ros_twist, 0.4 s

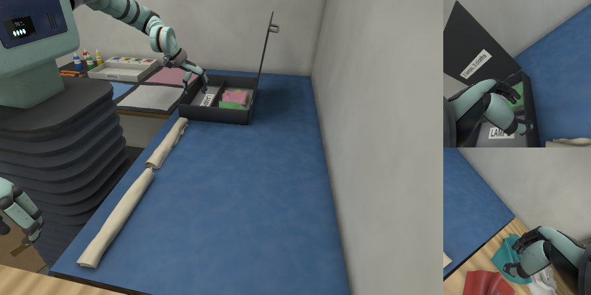R 349 -389 243, 0 0 -100, 100 9 0, 29, tips 12 19 105, 18 60 105, 3 60 105. L 349 298 152, -3 -2 -100, -85 -53 3, 46, tips 12 -10 104, 18 -69 105, 3 -68 105. Base. Camera 662 -528 527, -21 79 -58, 97 25 0

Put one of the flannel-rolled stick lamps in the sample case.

right_twist: {linear: {x: 0.000, y: 0.000, z: 0.000}, angular: {x: 0.00, y: 0.00, z: 0.00}}
right_gripper: {position: 0.029}
right_thumb: {thumb_x: 0.000, thumb_y: 0.000, thumb_z: 0.000}
right_index: {index_x: 0.000, index_y: 0.000, index_z: 0.000}
right_middle: {middle_x: 0.000, middle_y: 0.000, middle_z: 0.000}
left_twist: {linear: {x: -0.064, y: -0.137, z: -0.025}, angular: {x: 0.03, y: -0.05, z: -0.49}}
left_gripper: {position: 0.047}
left_thumb: {thumb_x: 0.000, thumb_y: 0.000, thumb_z: 0.000}
left_index: {index_x: 0.000, index_y: 0.000, index_z: 0.000}
left_middle: {middle_x: 0.000, middle_y: 0.000, middle_z: 0.000}
cmd_vel: {linear: {x: 0.000, y: 0.000}, angular: {z: 0.000}}
